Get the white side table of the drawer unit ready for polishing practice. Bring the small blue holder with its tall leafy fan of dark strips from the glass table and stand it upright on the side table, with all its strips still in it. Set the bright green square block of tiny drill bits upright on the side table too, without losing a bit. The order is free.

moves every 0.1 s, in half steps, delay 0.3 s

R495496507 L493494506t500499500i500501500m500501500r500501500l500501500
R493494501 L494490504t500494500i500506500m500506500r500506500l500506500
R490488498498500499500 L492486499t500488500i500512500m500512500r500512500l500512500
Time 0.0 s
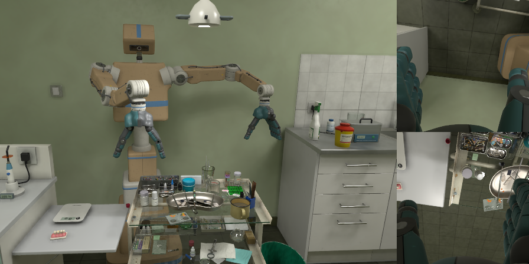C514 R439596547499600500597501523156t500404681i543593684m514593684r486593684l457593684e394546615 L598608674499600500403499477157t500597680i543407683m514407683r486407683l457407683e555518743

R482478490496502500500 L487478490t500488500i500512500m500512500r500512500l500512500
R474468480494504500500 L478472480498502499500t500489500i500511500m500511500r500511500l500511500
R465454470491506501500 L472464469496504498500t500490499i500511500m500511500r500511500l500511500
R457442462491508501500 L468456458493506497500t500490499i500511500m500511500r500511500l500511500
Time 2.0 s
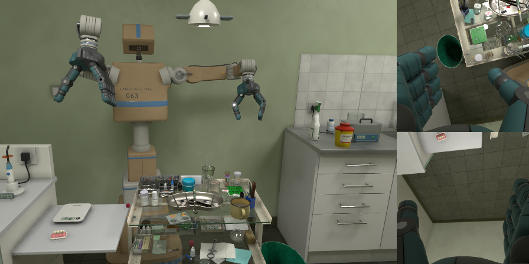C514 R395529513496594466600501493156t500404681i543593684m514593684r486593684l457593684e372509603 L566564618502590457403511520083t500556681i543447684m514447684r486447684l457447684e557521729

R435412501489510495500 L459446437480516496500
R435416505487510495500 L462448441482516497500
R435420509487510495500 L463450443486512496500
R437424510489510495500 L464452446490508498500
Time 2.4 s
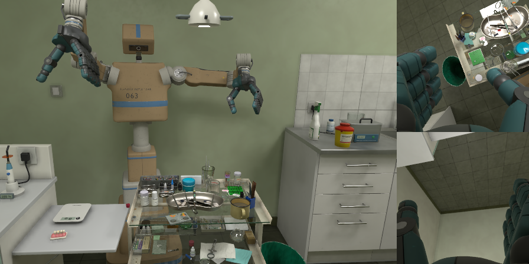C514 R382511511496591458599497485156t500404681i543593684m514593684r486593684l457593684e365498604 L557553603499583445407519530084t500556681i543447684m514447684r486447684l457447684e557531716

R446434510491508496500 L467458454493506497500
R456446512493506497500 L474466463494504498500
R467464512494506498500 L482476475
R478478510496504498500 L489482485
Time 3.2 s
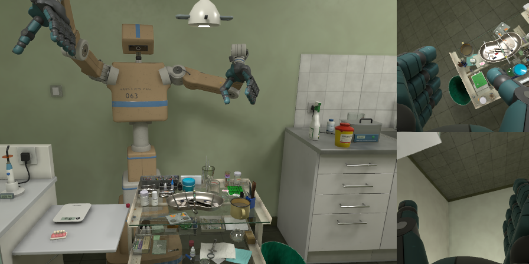C514 R365489512496586449597490477156t500404681i543593684m514593684r486593684l457593684e356487607 L548540586496579438410524536084t500556681i543447684m514447684r486447684l457447684e552540692

hold
hold
hold
L495492507
hold
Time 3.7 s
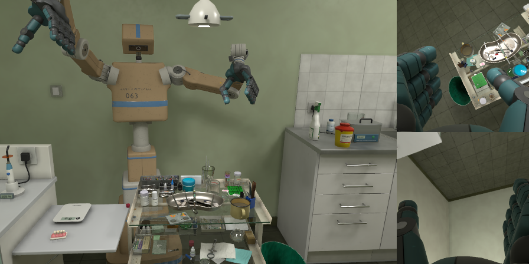C514 R364489512496586449597490476156t500404681i543593684m514593684r486593684l457593684e356487607 L548540586496578438410524536084t500556681i543447684m514447684r486447684l457447684e552540692

hold
hold
hold
R497502507 L498498504
R497506507e509498504 L498502504e493516482
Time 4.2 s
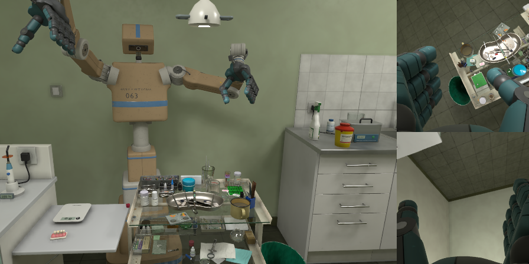C514 R364489512496586449597490477156t500404681i543593684m514593684r486593684l457593684e356487607 L547539586496578438410524536084t500556681i543447684m514447684r486447684l457447684e552540692

R495514507e509504504 L498510504e493522482
R495522507e509510504 L497518503e493530482
R495528507e509518504 L497524503e493536482
R497534507e509524504 L497530503e493544482
R497540507e508532501 L498536504e494548482
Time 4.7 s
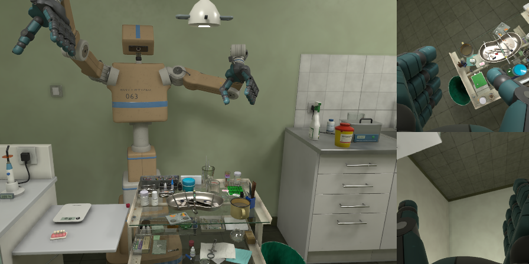C514 R365491512496586449597490477156t500404681i543593684m514593684r486593684l457593684e356490607 L548542586496578438410524536084t500556681i543447684m514447684r486447684l457447684e552542693

R497544507e507540499 L498540504e494550484
R495552507e504550495 L497548503e495554487
R496546505e505540498 L497542503e493552486
R496542505e508534501 L497538503e494548484
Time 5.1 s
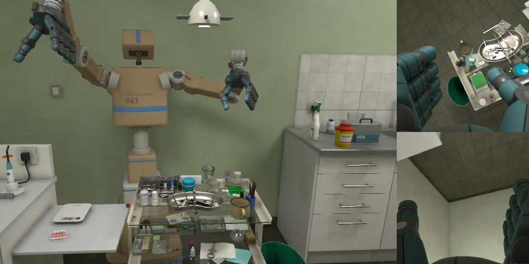C514 R365499512496586449597490477156t500404681i543593684m514593684r486593684l457593684e356500606 L548550586496578438410524536084t500556681i543447684m514447684r486447684l457447684e552551693

R498538506e510530502 L498534504e494548484
R496540505e508532501 L498536506e494550482
R496540505e508532501 L498536504e494550482
R496542505e509536499 L497538503e494550482
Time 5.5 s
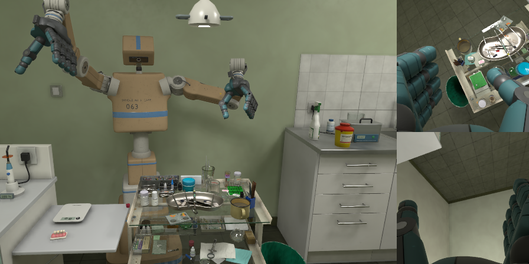C514 R365509512496586449597490477156t500404681i543593684m514593684r486593684l457593684e355511605 L547560586496578438410524536084t500556681i543447684m514447684r486447684l457447684e553560693

R498544506e507538499 L497540503e495550485
R496540505e509534499 L498538504e495548485
R496540505e507536499 L498538504e496550483
R498542506e508540497 L498540504e496552483
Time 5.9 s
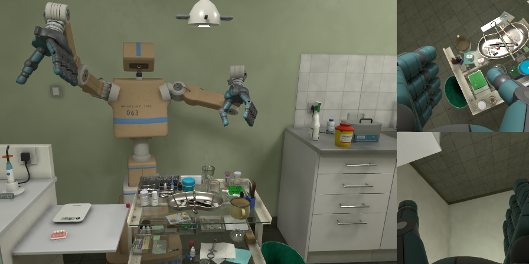C514 R365518512496586449597490477156t500404681i543593684m514593684r486593684l457593684e355521604 L547569586496578438410524536084t500556681i543447684m514447684r486447684l457447684e553568694

R498544506e508540497 L497540503e496552483
R496544505e508540497 L497540503e496552483
R496544505e506542496 L497542503e496552483
R496544505e508540497 L498540504e498552484
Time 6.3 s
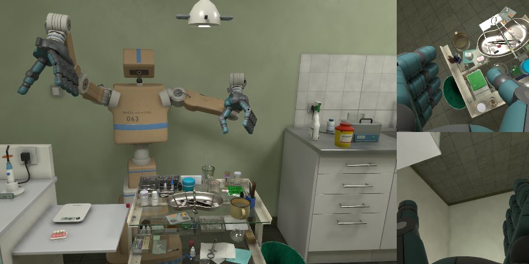C514 R365528512496586449597490477156t500404681i543593684m514593684r486593684l457593684e355531603 L548578586496578438410524536084t500556681i543447684m514447684r486447684l457447684e554577694

R496544505e508540497 L498540504500500500500e498550484
R496544505e507542494 L498542504e497552486
R496546505e507546494 L498544504e497552486
R497546503e507546494 L499544502e499552487
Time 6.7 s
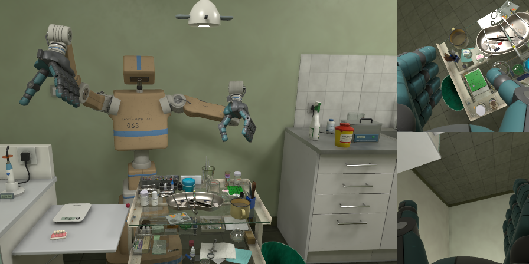C514 R365538511496586449597490477156t500404681i543593684m514593684r486593684l457593684e355542601 L547588586496579438410524536084t500556681i543447684m514447684r486447684l457447684e555586694

R497542503e507540494 L498540504e497550486
R497546503e508546492 L497544503e499552487
R498546506e506548492 L497542503e499552487
R497548503e508548492 L498542504e499550487
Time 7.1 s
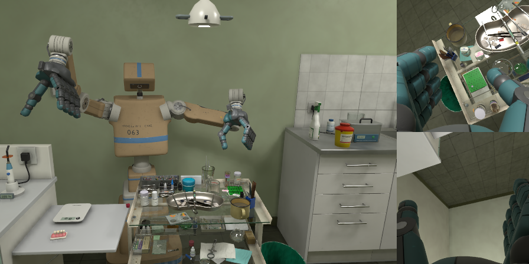C514 R365548511496586449597490476156t500404681i543593684m514593684r486593684l457593684e354553600 L548598586496579438410524536084t500556681i543447684m514447684r486447684l457447684e556595695

R497548501e508546492 L498542504500500500500e500548489
R498552499502500501500e508546491 L498542504e500548489
R499550497e510542491 L498534504e501544487
R498554495504500500500e510542491 L498534504e501544487
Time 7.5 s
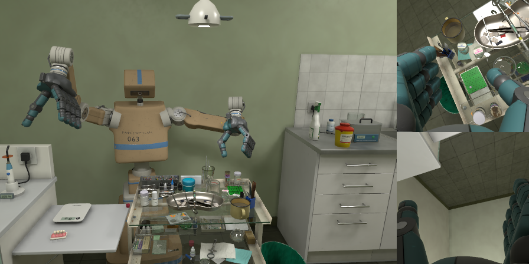C514 R365558511496586449597490477156t500404681i543593684m514593684r486593684l457593684e354565597 L547608586496579438410524536084t500556681i543447684m514447684r486447684l457447684e557603696

R499564493e511548489 L498538504e500546489
R500570489504500502500e512554488 L498542504e502546490
R500572489504500502500e512554488 L498540504e501546492
R500570489504500500500e512552488 L498540504e503544493
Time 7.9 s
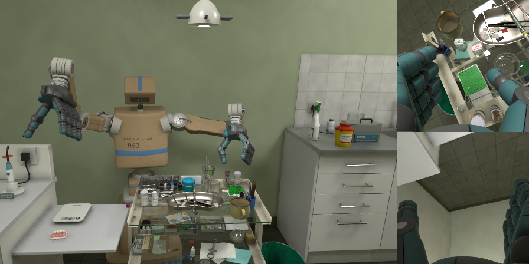C514 R365570510496587451597491476156t500404681i543593684m514593684r486593684l457593684e354576595 L548617586496579439410524536084t500556681i543447684m514447684r486447684l457447684e558609698

R500570489504500500500e512552488 L498538506e503542493
R500566489504500502500e514550488 L498536506e503540493
R499558491504500502500e514544488 L498530504e503536493
R500546496e513534490 L498522504e502532490
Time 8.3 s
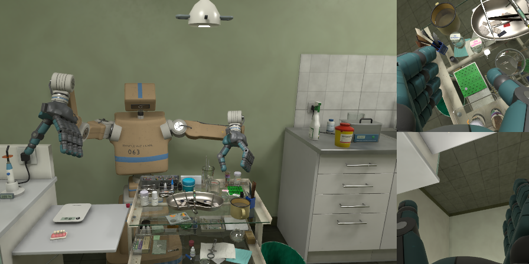C514 R366586507495588453597493476156t500404681i543593684m514593684r486593684l457593684e355589592 L547627586496579438410524536084t500556681i543447684m514447684r486447684l457447684e560615700

R499536497503500499500e509526493 L498516506e502528490
R498524499e510514496 L499508508e500524489
R497512501
hold
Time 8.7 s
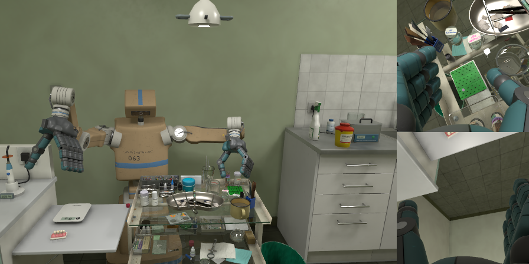C514 R366598504494590456597494476156t500404681i543593684m514593684r486593684l457593684e356598590 L547633586496579438410524536084t500556681i543447684m514447684r486447684l457447684e560617702

hold
hold
L498500504i500501500m500501500r500501500l500501500
L499506502i500500499m500500499r500500499l500500499
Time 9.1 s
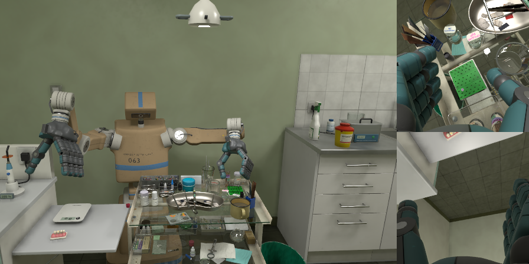C514 R366600504495590456597494476156t500404681i543593684m514593684r486593684l457593684e356599590 L547634586496579438410524536084t500556681i543447684m514447684r486447684l457447684e560617702

L501516503498502499500t500494500i500502500m500502500r500502500l500502500
L502534501t500499500i500502500m500502500r500502500l500502500
L502548501500502500500t500497499
L499552502500502500500t500488499i500506500m500506500r500506500l500506500
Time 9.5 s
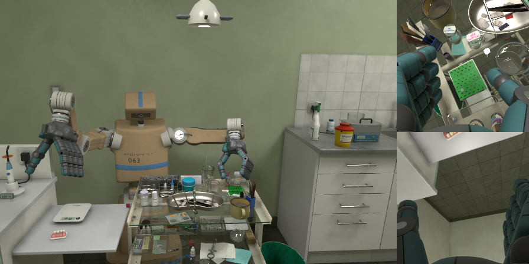C514 R366600504495590456597494476156t500404681i543593684m514593684r486593684l457593684e356599590 L547635586496579438410524536084t500556681i543447683m514447683r486447683l457447683e560618703

L500544504t500498499i500501500m500501500r500501500l500501500
L500532506t500491499i500505500m500505500r500505500l500505500
L500522506t500503500i500499500m500499500r500499500l500499500
L498516506
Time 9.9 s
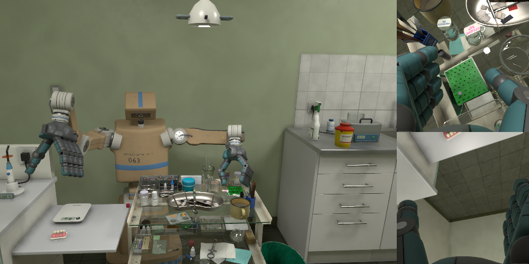C514 R366600504495590456597494476156t500404681i543593684m514593684r486593684l457593684e356599590 L548646585495579438410524538074t500551680i543451684m514451684r486451684l457451684e560622705

L498512506i500499500m500499500r500499500l500499500
hold
hold
Lt500504500
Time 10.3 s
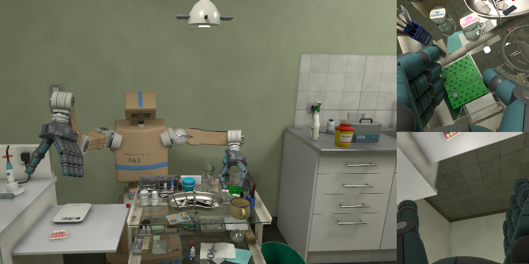C514 R366600504495590456597494476156t500404681i543593684m514593684r486593684l457593684e356599590 L548651585495578438410524538073t500550680i543451684m514451684r486451684l457451684e560623706

Lt500505500
Lt500498501i500503500m500503500r500503500l500503500
L500502506t500495500i500505500m500505500r500505500l500505500
Li500505500m500505500r500505500l500505500
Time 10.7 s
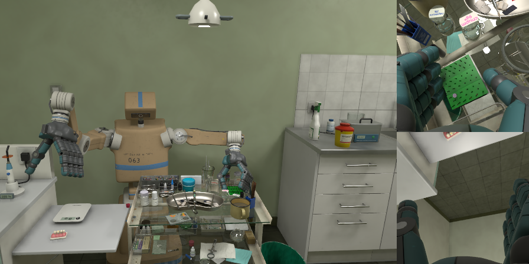C514 R366601504495590456597494476156t500404681i543593684m514593684r486593684l457593684e356599590 L548651585494578438410523537073t500550680i543451683m514451683r486451683l457451683e560624706

Lt500495500i500505500m500505500r500505500l500505500
Lt500495500i500505500m500505500r500505500l500505500
Li500505500m500505500r500505500l500505500
Li500501500m500501500r500501500l500501500
Lt500494499i500502499m500502499r500502499l500502499
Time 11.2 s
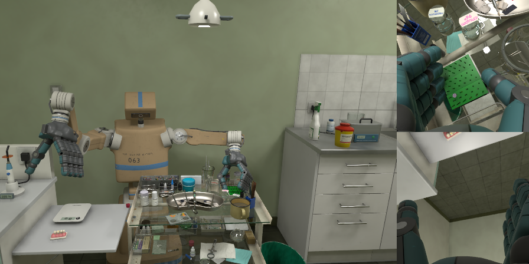C514 R366600504495590456597494476156t500404681i543593684m514593684r486593684l457593684e356599590 L548651585495578438410524538065t500546680i543456684m514456684r486456684l457456684e560624706

Lt500490498i500504499m500504499r500504499l500504499
hold
L500498506t500490499i500505500m500505500r500505500l500506500
L500494506i500506500m500506500r500506500
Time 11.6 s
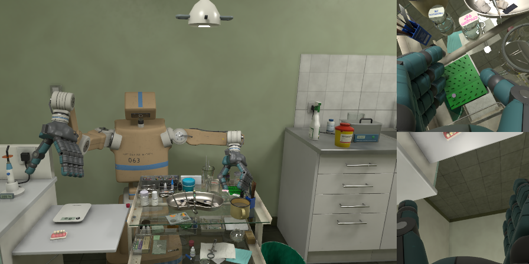C514 R366601504495590456597494476156t500404681i543593684m514593684r486593684l457593684e356599590 L548651585495578438411525538060t500543680i543457683m514457683r486457683l457457683e560624706

L498488506l500507500
L498484504l500506499
hold
hold
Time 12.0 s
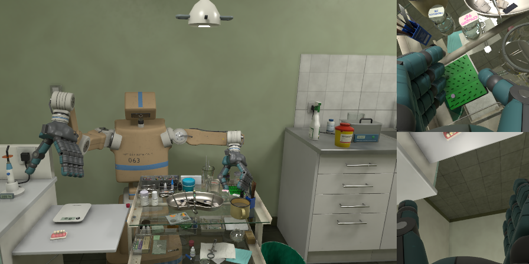C514 R366601504495590456597494476156t500404681i543593684m514593684r486593684l457593684e356599590 L548651585495578438411524538057t500541680i543458684m514458684r486458684l457458684e560623706

L500494506
hold
hold
L498488506
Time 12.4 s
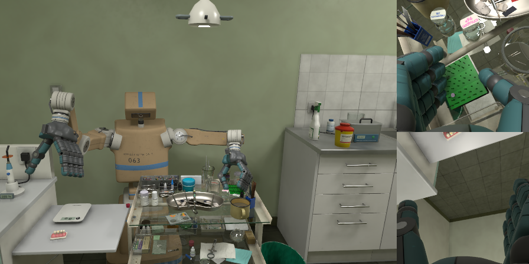C514 R366600504495590456597494476156t500404681i543593684m514593684r486593684l457593684e356599590 L548650585495578438410524538057t500542680i543459684m514459684r486459684l457459684e560623705

L498476506
L500456504
L501440503
L499424497500502500500
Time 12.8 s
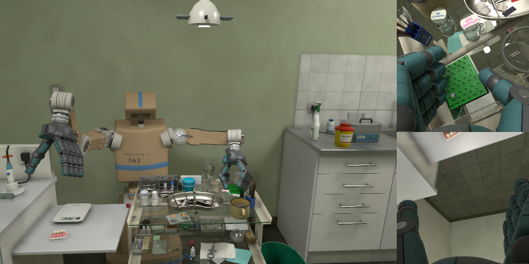C514 R366600504495590456597494476156t500404681i543593684m514593684r486593684l457593684e356599590 L548648585495578438410524538057t500542680i543459684m514459684r486459684l457459684e560622705

L496412490500504500500
L496408468498508499500
L495408446498514499500
L487412429500518500500
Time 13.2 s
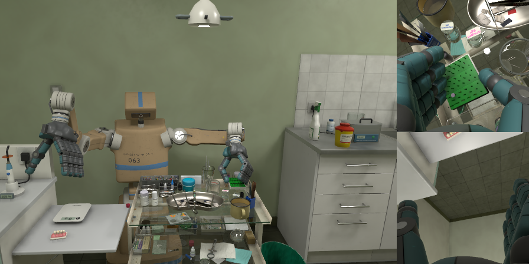C514 R366600504495590456597494476156t500404681i543593684m514593684r486593684l457593684e356599590 L548635584494579438411524539057t500542680i543459684m514459684r486459684l457459684e560621697

L479416422498520499500
L471418420498520499500
L463422423498520499500
R498496506 L451428425496522498500
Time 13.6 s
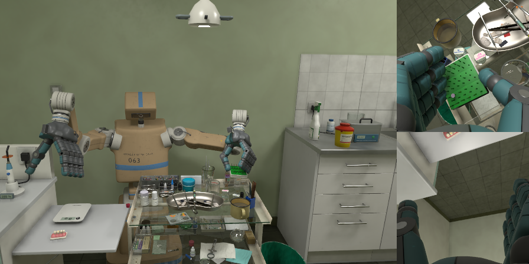C514 R367601504494590456597494476156t500404681i543593684m514593684r486593684l457593684e356599590 L547616572487578439415523548057t500542680i543459684m514459684r486459684l457459684e552623667

L440436427497522497500
L427444430497520497500
L416452436497518497500
L405466447499516497500
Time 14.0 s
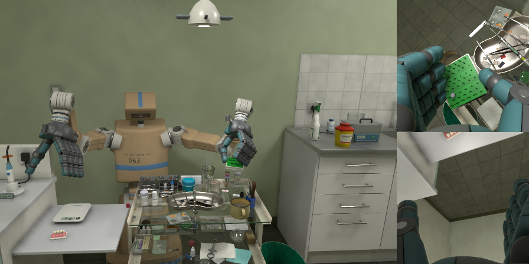C514 R366600504495590456597494476156t500404681i543593684m514593684r486593684l457593684e356600590 L539601556476578442425523562057t500542680i543459684m514459684r486459684l457459684e536610644

L398476455498516499500
L393486461498516499500
L391496469498514499500
L390504477498514499500
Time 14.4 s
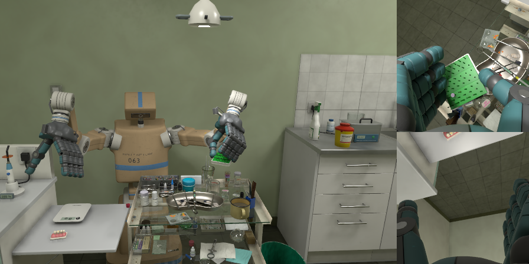C514 R366600504495590456597494476156t500404681i543593684m514593684r486593684l457593684e356599590 L521592542469578446434524572057t500542680i543459684m514459684r486459684l457459684e521600632

L390510482498514499500
L391516484498512499500
L391522484500512500500
L393528487499512502500
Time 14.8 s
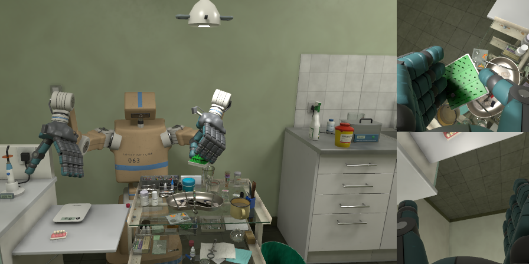C514 R366601504495590456597494476156t500404681i543593684m514593684r486593684l457593684e356599590 L497593535463578449443525579057t500542680i543459684m514459684r486459684l457459684e509601625

L395530491499512502500
L399536492500512500500
L399540492500512500500
L399544492499512502500
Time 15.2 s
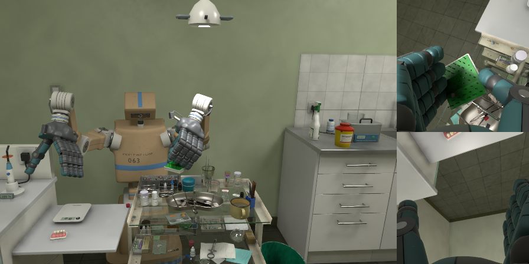C514 R366601504495590456597494476156t500404681i543593684m514593684r486593684l457593684e356599590 L474598531460578452450525583057t500542680i543459684m514459684r486459684l457459684e499608620

L403546494499512502500
L405550493500512500500
L407554493500512500500
L407556493499510502500
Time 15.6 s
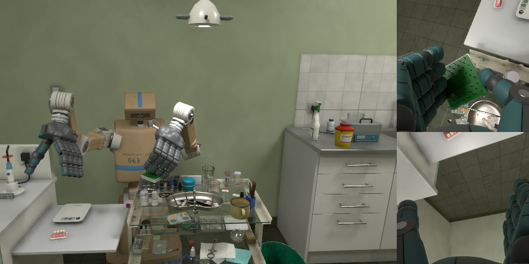C514 R366601504495590456597494476156t500404681i543593684m514593684r486593684l457593684e356599590 L452608529456578456458525587057t500542680i543459684m514459684r486459684l457459684e487615617

L412558493499510502500
L413560491499512502500
L414562492498512499500
L417566491498512499500
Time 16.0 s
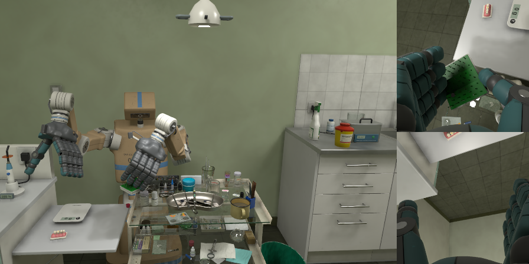C514 R366601504495590456597494476156t500404681i543593684m514593684r486593684l457593684e356599590 L431620526452578460465525590057t500542680i543459684m514459684r486459684l457459684e475622616

L419568492499512502500
L423570491499510502500
L425572492497510501500
L437572495498510499500
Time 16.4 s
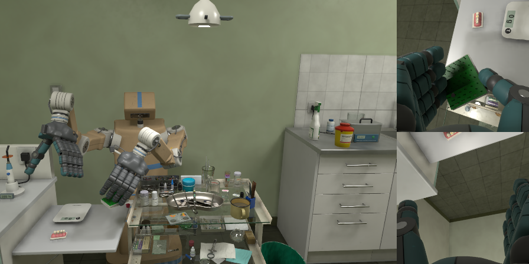C514 R366601504495590456597494476156t500404681i543593684m514593684r486593684l457593684e356599590 L412635523449578465474525593057t500542680i543459684m514459684r486459684l457459684e464626616

L453568498500508500500
L473558502499504502500
L490546504
L500530506
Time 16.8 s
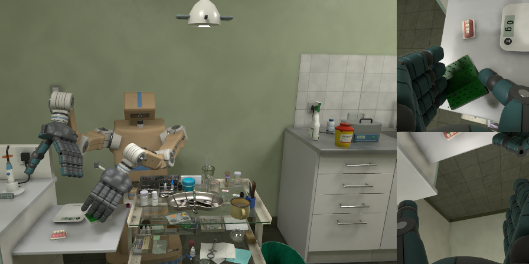C514 R366601504495590456597494476156t500404681i543593684m514593684r486593684l457593684e356599590 L397652520446579469482525595057t500542680i543459684m514459684r486459684l457459684e455625617

L502518510
L502506510
hold
hold
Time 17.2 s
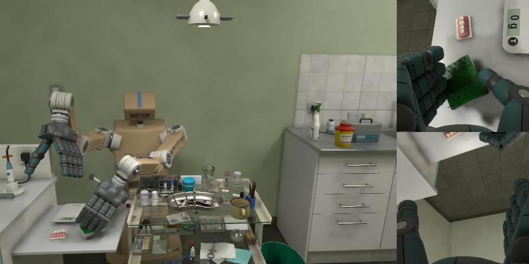C514 R366601504495590456597494476156t500404681i543593684m514593684r486593684l457593684e356599590 L394661519445578470482525595057t500542680i543459684m514459684r486459684l457459684e454629618

hold
hold
L502502510
R500496504 L502506510
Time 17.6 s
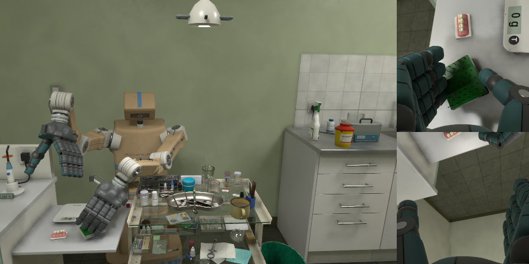C514 R366601504495590456597494476156t500404681i543593684m514593684r486593684l457593684e356599590 L394662519445578470482525595057t500542680i543459684m514459684r486459684l457459684e454630618

L502506510
L503504508
L502504510
L502506510
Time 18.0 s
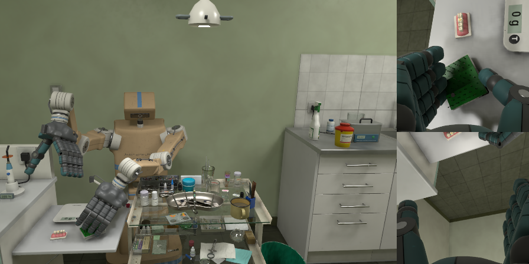C514 R366601504495590456597494476156t500404681i543593684m514593684r486593684l457593684e356599590 L394664519445578470482525595057t500542680i543459684m514459684r486459684l457459684e454631618

L502504510
L502504510
L502508510
L502510510
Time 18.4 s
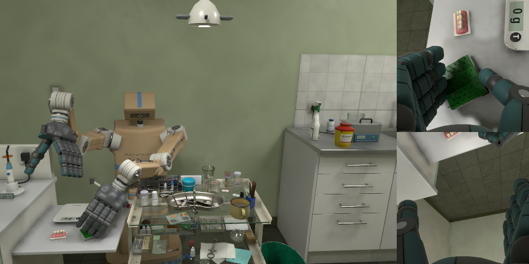C514 R366601504495590456597494476156t500404681i543593684m514593684r486593684l457593684e356599590 L394665519445578469482525595057t500542680i543459684m514459684r486459684l457459684e454632618

L505494509500500500500
L504494510
R502496505
hold
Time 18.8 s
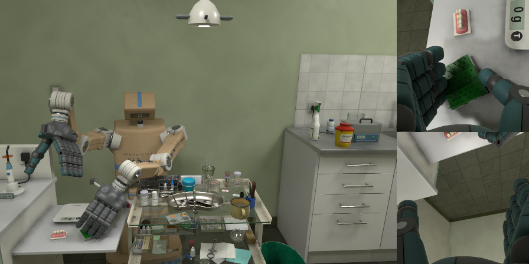C514 R366600504495590456597494476156t500404681i543593684m514593684r486593684l457593684e356599590 L394666519446578468482526595057t500542680i543459684m514459684r486459684l457459684e454633619

hold
L501496509
Lt500492498i500503499m500503499r500503499l500504499
L501498509t500497500i500501500m500501500r500501500l500501500
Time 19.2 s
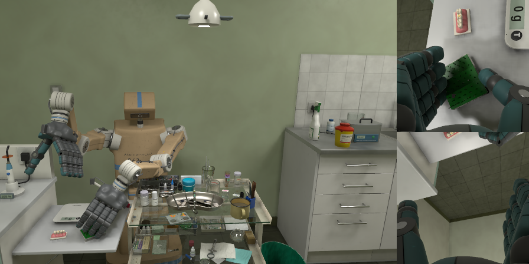C514 R366600504495590456597494476156t500404681i543593684m514593684r486593684l457593684e356599590 L394666519446578469482526595057t500542680i543459684m514459684r486459684l457459684e454633619

Lt500501500i500499500m500499500r500499500l500499500
Li500499500m500499500r500499500l500499500
L501496509502502501500t500502500i500498500m500498500r500498500l500498500
Lt500502500i500498500m500498500r500498500l500498500
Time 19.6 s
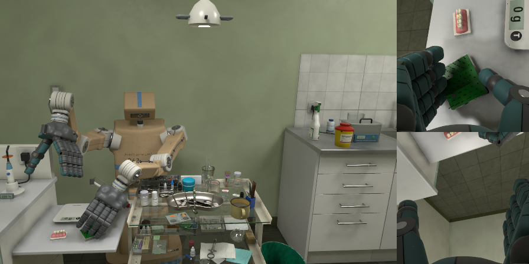C514 R366600504495590456597494476156t500404681i543593684m514593684r486593684l457593684e356599590 L394666519445578469482526595058t500542680i543458684m514458684r486458684l457458684e454633619

L503494508500500500500t500506500i500495500m500495500r500495500l500495500
L505486509t500513500i500490500m500490500r500490500l500488500
L502476510i500492500m500492500r500492500l500490500
L502460510t500508500l500494500
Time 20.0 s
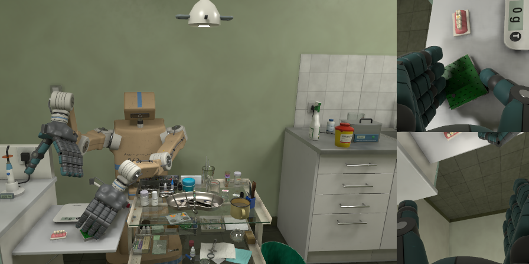C514 R366600504495590456597494476156t500404681i543593684m514593684r486593684l457593684e356599590 L394666519445578470483525595063t500544680i543456684m514456684r486456684l457456684e454631618

L502444510l500499500
L513432510500498500500
L525428513502494501500
L549426512502486501500
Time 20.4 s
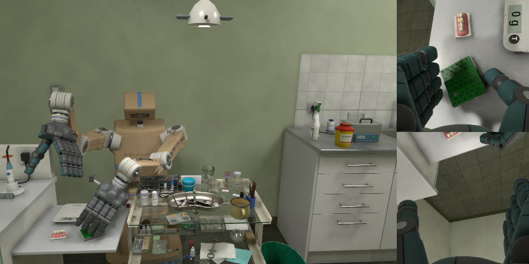C514 R366600504495590456597494476156t500404681i543593684m514593684r486593684l457593684e356599590 L394660519445578469483525595081t500554680i543448684m514448684r486448684l457448684e454627618

L569424512504480500500
L583428514504478500500
L588428513504478500500
L592434513506478500500
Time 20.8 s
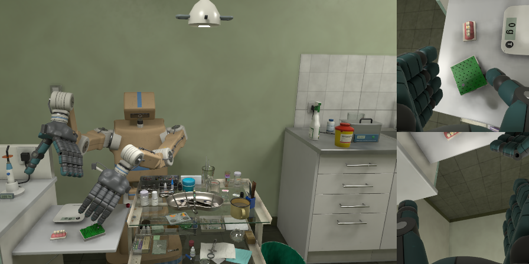C514 R366601504495590456597494476156t500404681i543593684m514593684r486593684l457593684e356599590 L401645520448578466475524594081t500555680i543448684m514448684r486448684l457448684e459626617

L592434513506476500500
L595436512506476500500
L596438510504476502500
L597440511504478502500
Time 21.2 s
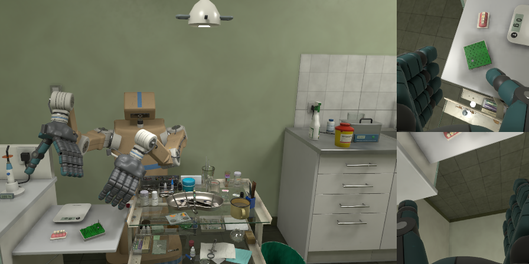C514 R366600504495590456597494476156t500404681i543593684m514593684r486593684l457593684e356599590 L420631522454580461459521589081t500555680i543448684m514448684r486448684l457448684e469624616

L599444512506478502500
L599446512504478502500
L599448512504476502500
L601450512504478502500
